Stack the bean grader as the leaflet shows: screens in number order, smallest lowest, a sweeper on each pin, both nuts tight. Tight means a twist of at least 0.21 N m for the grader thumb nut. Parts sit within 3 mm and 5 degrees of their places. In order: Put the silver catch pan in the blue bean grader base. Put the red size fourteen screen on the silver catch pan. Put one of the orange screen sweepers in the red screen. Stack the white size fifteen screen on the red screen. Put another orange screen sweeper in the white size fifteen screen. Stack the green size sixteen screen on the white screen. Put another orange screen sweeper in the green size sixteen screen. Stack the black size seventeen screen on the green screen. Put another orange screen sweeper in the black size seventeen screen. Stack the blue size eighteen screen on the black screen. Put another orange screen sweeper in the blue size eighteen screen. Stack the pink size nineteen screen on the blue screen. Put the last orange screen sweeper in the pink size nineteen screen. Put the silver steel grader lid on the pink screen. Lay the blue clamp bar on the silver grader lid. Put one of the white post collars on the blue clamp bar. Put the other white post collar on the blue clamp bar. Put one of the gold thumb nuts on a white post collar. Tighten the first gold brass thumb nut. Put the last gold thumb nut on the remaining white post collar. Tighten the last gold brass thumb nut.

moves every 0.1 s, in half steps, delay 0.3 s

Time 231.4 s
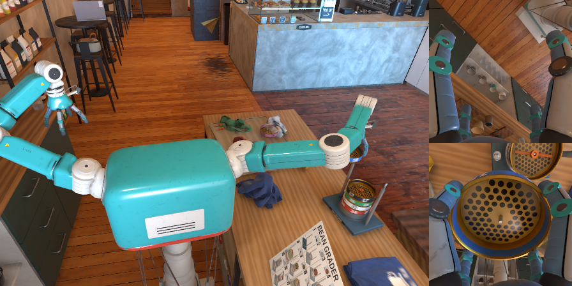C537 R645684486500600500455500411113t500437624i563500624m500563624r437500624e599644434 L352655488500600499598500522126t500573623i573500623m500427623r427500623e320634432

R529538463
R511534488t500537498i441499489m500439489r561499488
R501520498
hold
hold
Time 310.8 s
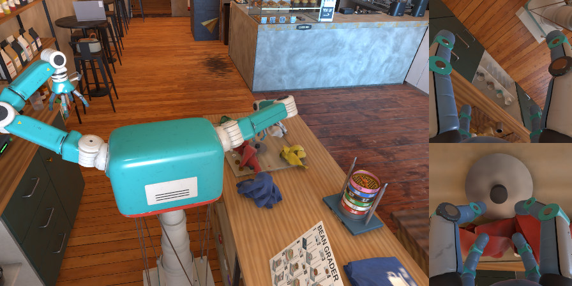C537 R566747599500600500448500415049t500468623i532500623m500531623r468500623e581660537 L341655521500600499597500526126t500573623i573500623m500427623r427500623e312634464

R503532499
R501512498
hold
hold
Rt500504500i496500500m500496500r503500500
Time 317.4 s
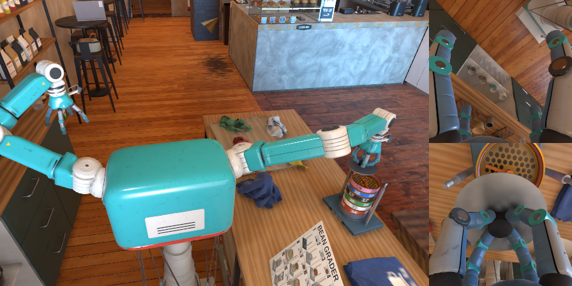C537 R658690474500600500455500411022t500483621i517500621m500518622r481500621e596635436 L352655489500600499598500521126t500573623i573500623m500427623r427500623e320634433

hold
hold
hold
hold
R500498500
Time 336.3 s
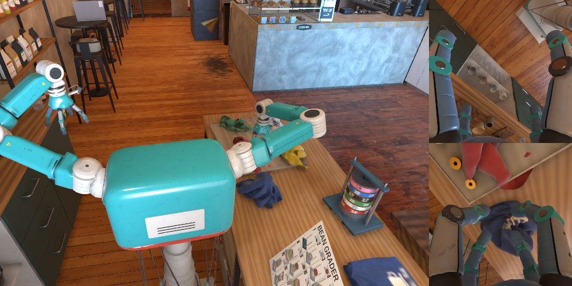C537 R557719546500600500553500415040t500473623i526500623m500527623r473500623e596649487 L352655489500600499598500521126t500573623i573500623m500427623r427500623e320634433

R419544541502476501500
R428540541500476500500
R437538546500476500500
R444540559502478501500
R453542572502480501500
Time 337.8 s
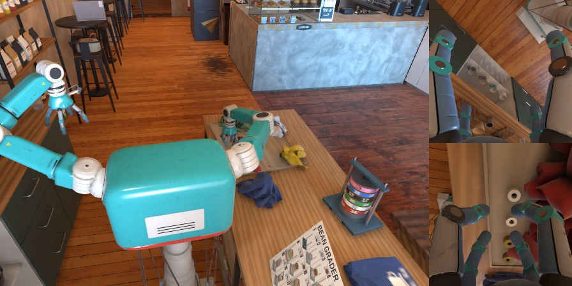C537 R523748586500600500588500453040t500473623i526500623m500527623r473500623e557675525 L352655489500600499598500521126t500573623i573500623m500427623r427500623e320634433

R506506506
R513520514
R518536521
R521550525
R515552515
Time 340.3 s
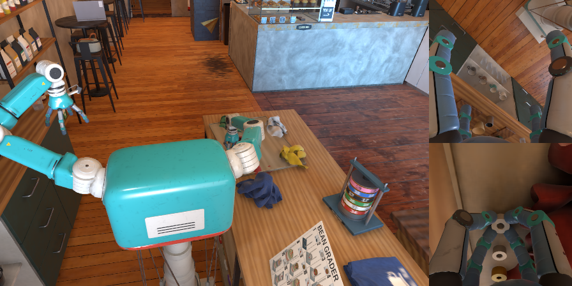C537 R528765592500600500588500453015t500485622i515500621m500514621r486500622e547686527 L352655489500600499598500521126t500573623i573500623m500427623r427500623e320634433

R478426477500504500500t500524482i465500470m500465469
R461428459500512500500
R442446442500520500500
R436460432500524500500
R443462429500524500500
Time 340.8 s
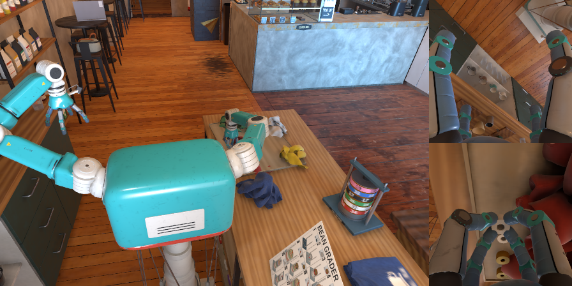C537 R525754590500600500588500452014t500486620i514500620m500514620r486500621e553679526 L352655489500600499598500521126t500573623i573500623m500427623r427500623e320634433

R473460427500522500500
R514460431500520500500
R549460438499520502500e566462465
R573464448497522501500
R585466455497524501500
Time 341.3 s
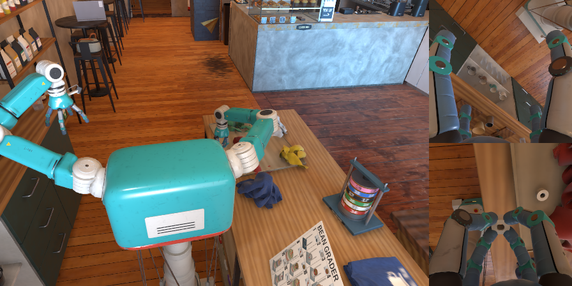C537 R511742572500600501576500435014t500486620i514500620m500514620r486500621e562670524 L352655489501600499598500521126t500573623i573500623m500427623r427500623e320634433

R590468455498524499500
R591466453500522500500
R591466453500522500500
R590464455500522500500
R591464456497522501500
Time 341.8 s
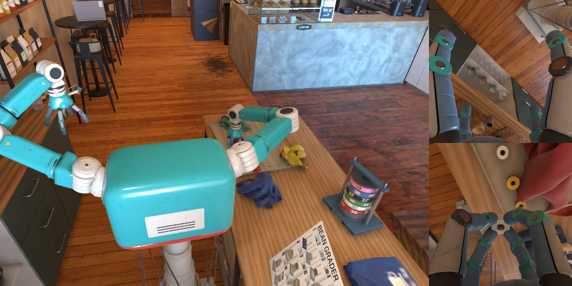C537 R531733558500600500560500420014t500486620i514500620m500514620r486500621e581660510 L352655489500600499598500522126t500573623i573500623m500427623r427500623e320634433

R591466456497524501500
R590466455500524500500
R591466453500522500500
R591464453500522500500
R590466455498522499500
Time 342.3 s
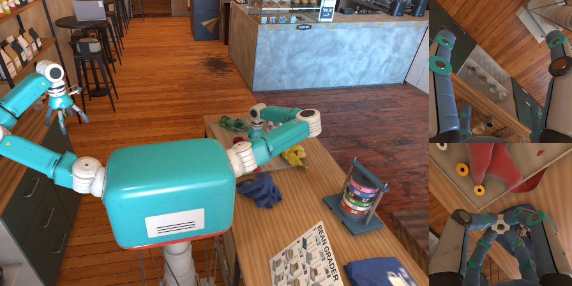C537 R556724545500600500542500409014t500486620i514500620m500514620r486500621e595651488 L352655489500600499598500521126t500573623i573500623m500427623r427500623e320634433

R589466456498522499500
R590466455500522500500e504480428
R591466453500524500500
R590464455500524500500
R590466455498522499500
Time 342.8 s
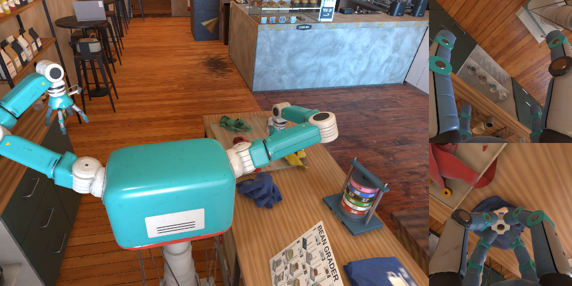C537 R580715533500600500521500402014t500486620i514500620m500514620r486500621e600641466 L352655489500600499598500521126t500573623i573500623m500427623r427500623e320634433

R590466455498522499500
R590466455500524500500
R590466455500522500500
R590466455500522500500e497500476
R591466456500524500500t500524483i465500469m501465469r534500469
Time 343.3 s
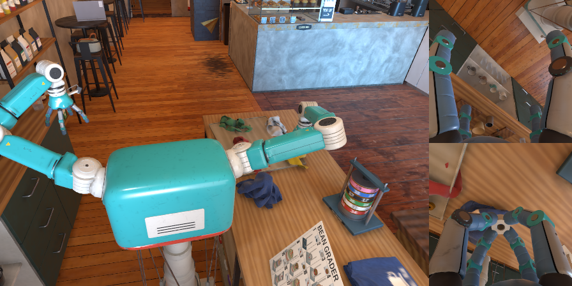C537 R605706520500600500499500400014t500486620i514500620m500514620r486500621e599636450 L352655489500600499598500521126t500573623i573500623m500427623r427500623e320634433

R589466456500522500500
R590466455498522499500
R589466456498522499500
R589466456500522500500
R588466458500522500500
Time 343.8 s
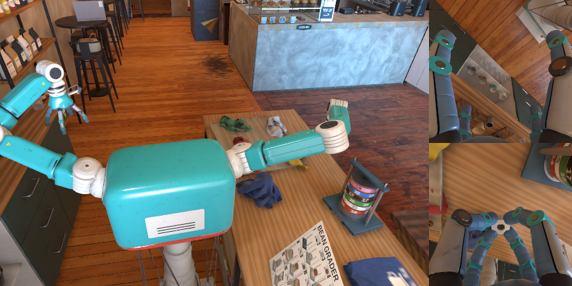C537 R630696507500600500477500403014t500486620i514500620m500514620r486500621e598635443 L352655489500600499598500521126t500573623i573500623m500427623r427500623e320634433

R576472463499520497500
R553480473501514498500
R531486485500508500500
R513492493
hold
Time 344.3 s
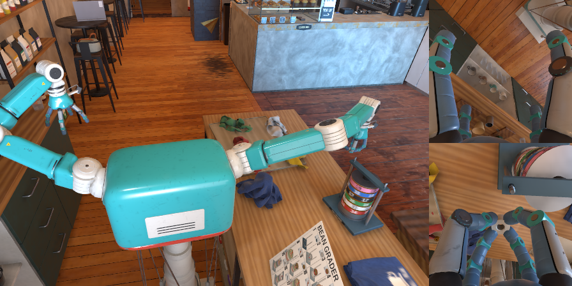C537 R654688496500600500458500409014t500486620i514500620m500514620r486500621e599637448 L352655489500600499598500521126t500573623i573500623m500427623r427500623e320634433

hold
R508510502
R515524506
R514532507
R511534506501500498500
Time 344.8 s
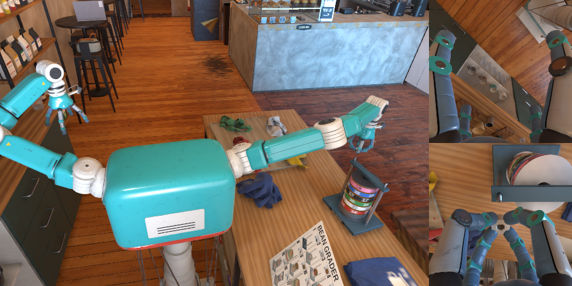C537 R658686494500600500455500411014t500486620i514500620m500514620r486500621e599637451 L352655489500600499598500521126t500573623i573500623m500427623r427500623e320634433

R505526503
R500516500
R500512500
R500510500
hold
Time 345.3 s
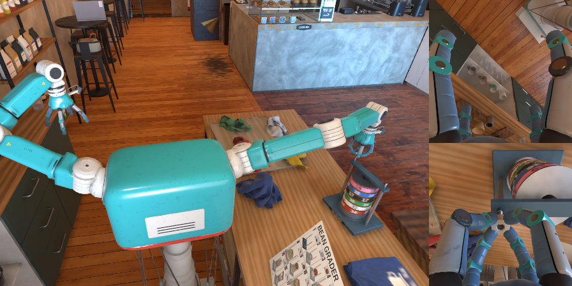C537 R661694495501600500455500411014t500486620i514500620m500514620r486500621e600640454 L352655489500600499598500521126t500573623i573500623m500427623r427500623e320634433

R501502498
hold
hold
R501512498
R501526498t500523483i465501468m501465468r534501468
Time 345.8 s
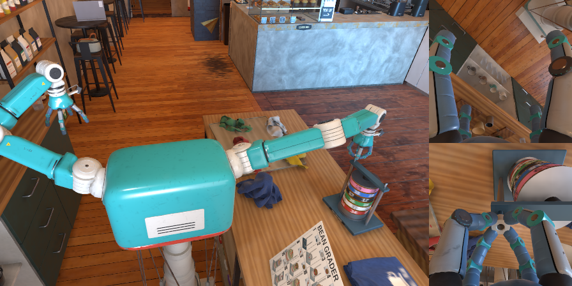C537 R660697495500600500455500411014t500486620i514500620m500514620r486500620e601640454 L352655489500600499598500521126t500573623i573500623m500427623r427500623e320634433

R501524498
R502514501
R500506500
R501502498
hold
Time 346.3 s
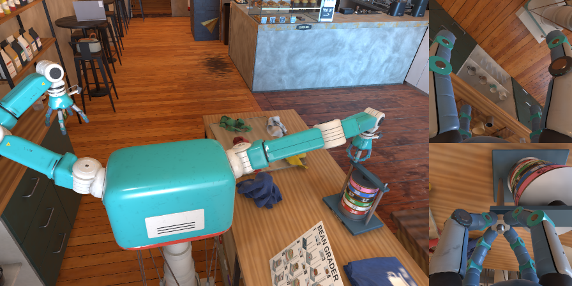C537 R660701495500600500455500411014t500486620i514500620m500514620r486500620e601640454 L352655489500600499598500521126t500573623i573500623m500427623r427500623e320634433

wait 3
Rt500513493i479501487m501479487r521501487
Rt500501500i499500500m500499500r501500500
Rt500499500i501500500m500501500r499500500
Rt500498500i502500500m500502500r498500500
Rt500497499i503500499m500503499r498500499
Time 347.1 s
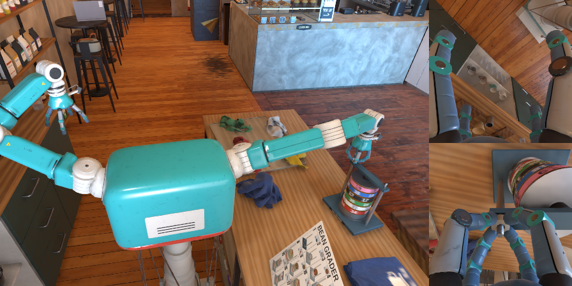C537 R660702495501600500455500411015t500486621i514500620m500514620r486500621e601640454 L352655489500600499598500521126t500573623i573500623m500427623r427500623e320634433

Rt500492500i507500500m500508500r492500500
Rt500491501i509500501m500510501r490500501
Rt500493502i508500502m500508502r491500502
Ri505500502
Rt500498501i504500502m500504502
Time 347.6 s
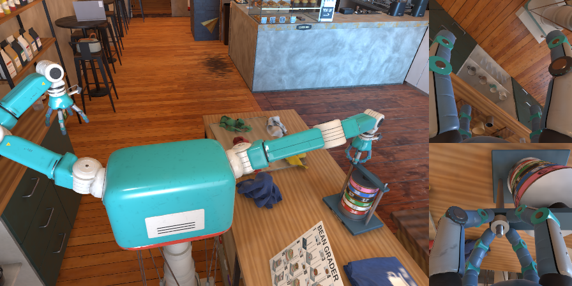C537 R660702495501600500455500411028t500479621i520500621m500520621r480500621e601640454 L352655489500600499598500521126t500573623i573500623m500427623r427500623e320634433

R499488502
R495468502e502500492
R480462508500496500500
R458470516500486500500
R434484526500480500500
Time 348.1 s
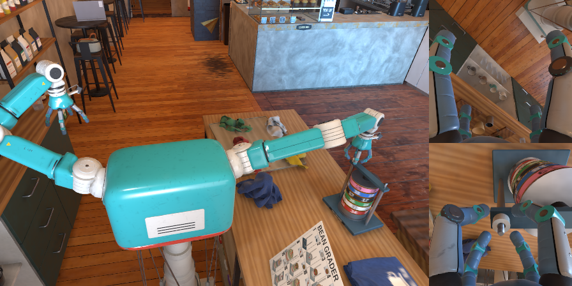C537 R660701495501600500455500411041t500473623i527500623m500527623r473500623e601640454 L352655489500600499598500521126t500573623i573500623m500427623r427500623e320634433

R415494537500476500500
R400502549501472503500i489500498
R388504558501468503500i471500496
R395504549499470502500i486500497e498500490
R402502543501472503500i497500499e501504498
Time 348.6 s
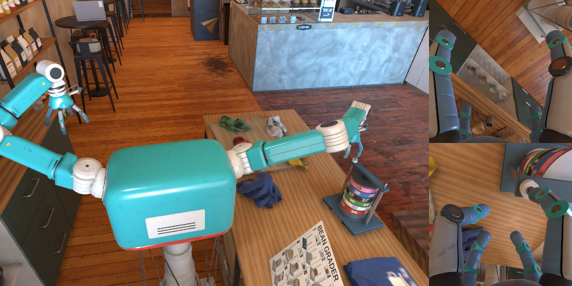C537 R645695501502600500469501405041t500473623i548500626m500528623r473500623e599637446 L353654488500600499598500521126t500573623i573500623m500427623r427500623e320634433

R410502538502472501500e502502508
R416504535500472500500e503502515
R418510540500474500500e505506521
R414520543499478502500
R417526542501480503500
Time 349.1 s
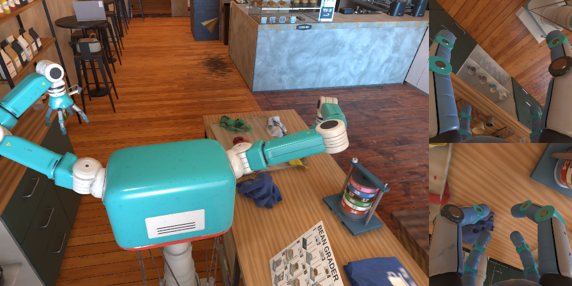C537 R617697515501600500497500400041t500473623i526500623m500528623r473500623e598636445 L352654489500600499598500521126t500573623i573500623m500427623r427500623e320634433

R426530538502480501500
R428532537500476500500
R427538540500474500500
R422544545500472500500
R418546547500472500500
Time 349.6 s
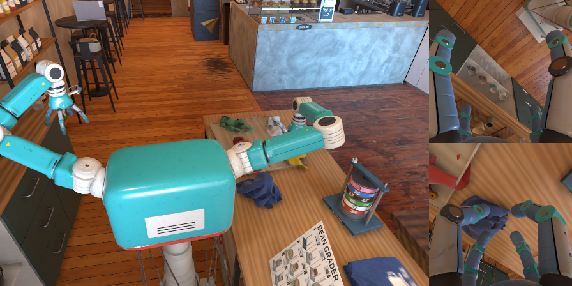C537 R595704526501600500518500402041t500473623i527500623m500528623r473500623e600638454 L352655489500600499598500521126t500573623i573500623m500427623r427500623e320634433

R416546548502472501500
R417546546500472500500
R417546546500472500500
R418546547502472501500
R418546547502472501500
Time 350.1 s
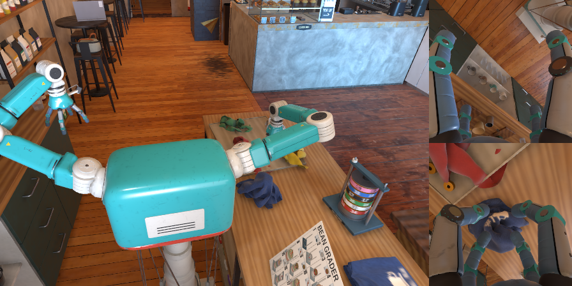C537 R573717539500600500544500410041t500473623i527500623m500528623r473500623e599644472 L352655489500600499598500521126t500573623i573500623m500427623r427500623e320634433

R417546546500472500500e462536580
R417546546500472500500
R416544548500472500500
R423542543500470500500
R435536538502470501500
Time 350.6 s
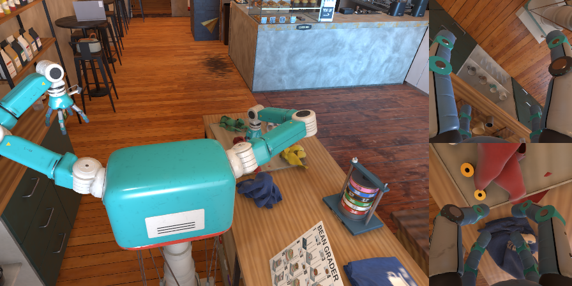C537 R550731553500600500566499425041t500473623i527500623m500528623r473500623e592655495 L352655489500600499598500521126t500573623i573500623m500427623r427500623e320634433

R444536541502472501500
R451540549502476501500
R466538552502482501500
R486530544500488500500
R498516529
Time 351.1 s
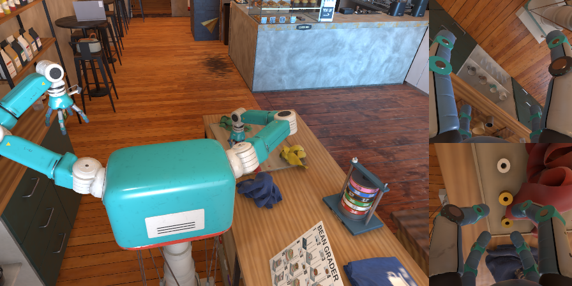C537 R531743566500600500584500446041t500473623i527500623m500528623r473500623e578666513 L352655489500600499598500521126t500573623i573500623m500427623r427500623e320634433

R502504510503498499500
hold
hold
hold
hold
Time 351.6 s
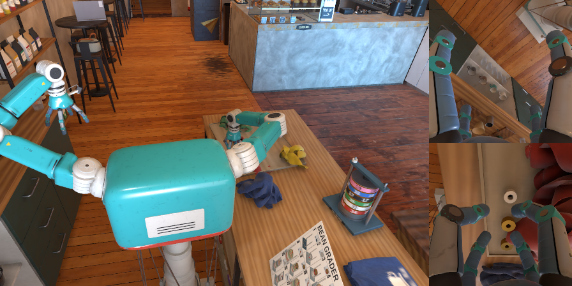C537 R528749574500600500588500453041t500473623i527500623m500528623r473500623e569672519 L352655489500600499598500521126t500573623i573500623m500427623r427500623e320634433

R504508505m500498499
R510522512499500502500m500499499r501500500
R516538517m500499500
R517548520
R511548513
R503542504
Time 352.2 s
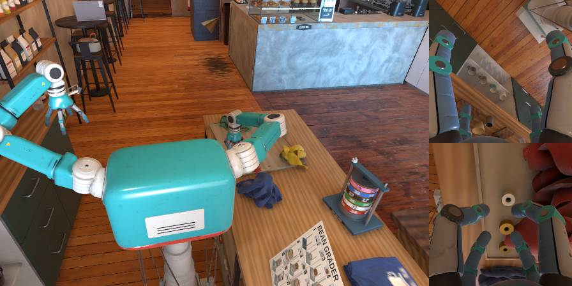C537 R529751575500600500588500453040t500473623i527500623m500527623r473500623e568674520 L352655489500600499598500521126t500573623i573500623m500427623r427500623e320634433

R500530500
R501520498
R500508500
hold
hold
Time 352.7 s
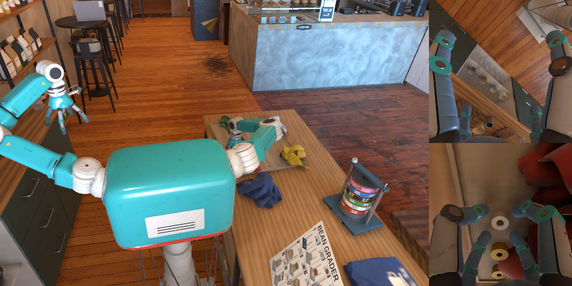C537 R532764578500600500588500453040t500473623i527500623m500527623r474500623e564681521 L352655489500600499598500521126t500573623i573500623m500427623r427500623e320634433

Rt500504500i497500500m500496500r503500500
Rt500512500i489500500m500488500r511500500
Rr511500500
Rt500504500i496500500m500496500r503500500
Rt500509496i487500494m500486494r514500494
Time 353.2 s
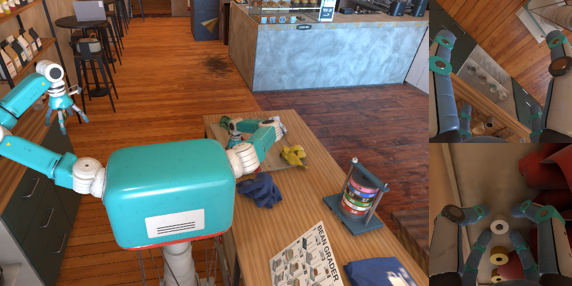C537 R532765578500600500588500453037t500475623i526500623m500525623r475500623e564682521 L352655489500600499598500521126t500573623i573500623m500427623r427500623e320634433

Rt500520488i471500482m500471481r529500481
Rt500526482i465500473m500464471r536500472
hold
Ri468500475m500466473
R501498498
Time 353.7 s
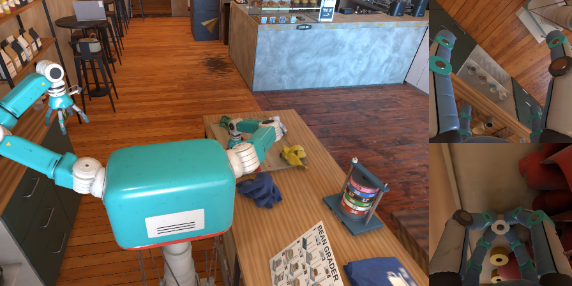C537 R532765579500600500588500453015t500486622i514500621m500514622r486500621e564682521 L352655489500600499598500521126t500573623i573500623m500427623r427500623e320634433

Rm500466472
Rt500525482i467500474m500465471r534500472
hold
R501496498t500526481i466500472m500464469r535500470 L501496498
R501486498e500490500 L501488498e499492502
R500470500e501478498 L501472498e499476502
R498456499e502470496 L499456497e500462500
R499450497e502466496 L500448496e501458503
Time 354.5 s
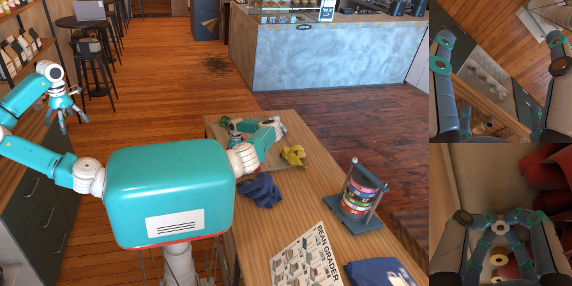C537 R532765578500600500588500453014t500486621i514500621m500514622r486500621e564682521 L352655489500600499598500521126t500573623i573500623m500427623r427500623e320634433

R501448498e504464497 L502448496e501456503
R501454498e502466496 L501456498e500458500
R501468498e496472498 L500468500e498462495
Re496488498
L499496497
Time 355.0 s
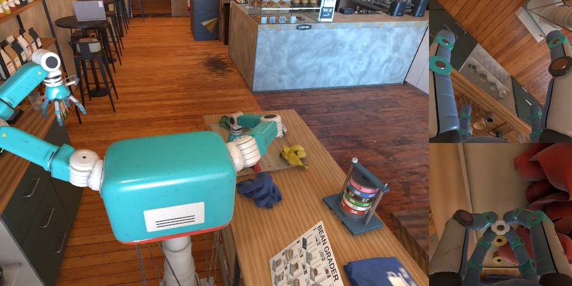C537 R532754579500600500588500453014t500486621i514500621m500514622r486500621e565674520 L352643489500600499598500521126t500573623i573500623m500427623r427500623e321625434

R499498497
R498494499
hold
B499500500
B490500499
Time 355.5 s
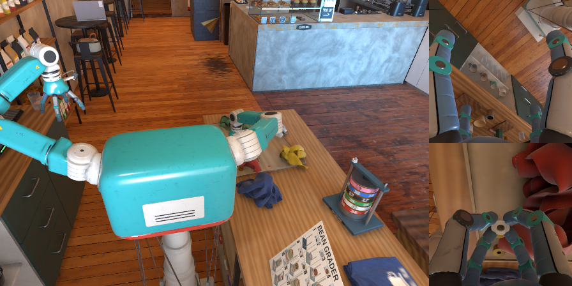C537 R532750578500600500588500453014t500486621i514500621m500514622r486500621e564670520 L352640489500600499598500522126t500573623i573500623m500427623r427500623e320620433

B477500496
B469500494
B471500494
B483500495
hold
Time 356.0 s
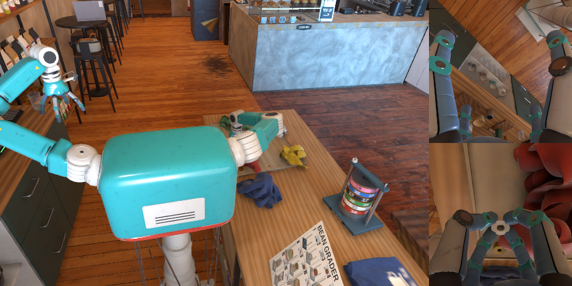C537 R533751574500600499588500453014t500486621i514500621m500514622r486500621e566670514 L353640486501600499598500521126t500573623i573500623m500427623r427500623e321620429

hold
hold
hold
hold
hold
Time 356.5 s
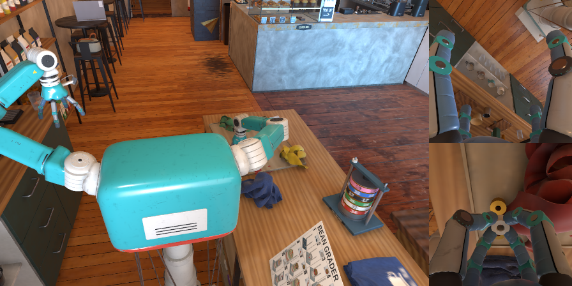C537 R536751566500600500588500452014t500486621i514500621m500514622r486500621e568670506 L356640479500600499598500520126t500573623i573500623m500427623r427500623e323620423

hold
hold
hold
R513482484500504500500i467500473 B500500500
R527466476500510500500
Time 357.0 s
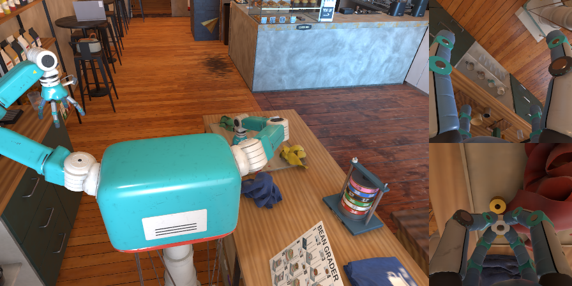C537 R537750565500600500588500452014t500486621i514500621m500514622r486500621e569670505 L356640479500600499598500520126t500573623i573500623m500427623r427500623e323620423

R543448462500518500500
R555434448500522500500
R563428441500524500500
R566428440500524500500
R567430442499524502500
